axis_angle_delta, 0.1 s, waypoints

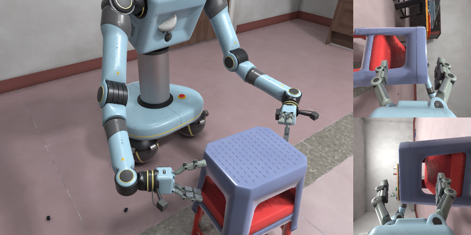R 706 -334 426, 56 82 -7, 1 -9 -100, 104. L 746 36 427, 46 -87 -17, -8 -23 97, 104. Camera 1126 -794 1074, -63 53 -56, 64 76 0

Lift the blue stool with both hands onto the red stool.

right position: -1.4 -2.8 -0.1; rotation: 0.71 -0.32 0.63 0.2
left position: 1.4 3.4 0.0; rotation: 0.02 -0.72 -0.69 0.5; gripper: 10.4
